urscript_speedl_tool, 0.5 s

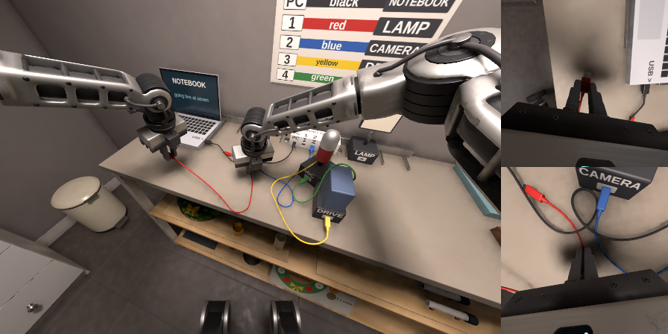R -1 408 381, -7 97 23, 96 0 28, 3. L -251 346 391, -22 96 16, 59 0 81, 15. Base. Head 0 46. Camera 423, 0 72 70, 100 0 0

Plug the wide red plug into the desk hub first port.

speedl(in_tool([-0.025, -0.009, -0.008, -0.02, 0.00, 0.08]), a=5) # right
rq_move(254) # right
speedl(in_tool([0.013, -0.002, -0.017, 0.00, 0.00, 0.01]), a=5) # left
rq_move(255) # left
set_base([0.000, 0.000, 0.000])
set_head([0.00, 0.00])
